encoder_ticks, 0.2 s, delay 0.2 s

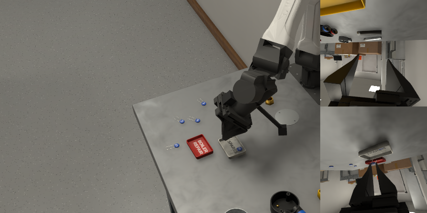R joints 33 0 132 15 124 40, 385 -175 38, 69 -22 -69, 30 95 0, 13. L joints -18 -54 146 35 64 -28, 285 315 137, 82 -19 -55, 32 94 14, 75. Camera 685 635 960, -13 -73 -67, -94 30 -14
2422,2045,3552,2215,3456,2503,13,1840,1437,3708,2448,2775,1726,75

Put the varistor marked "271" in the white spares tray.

2422,2063,3579,2173,3456,2503,11,1839,1437,3708,2448,2775,1726,75
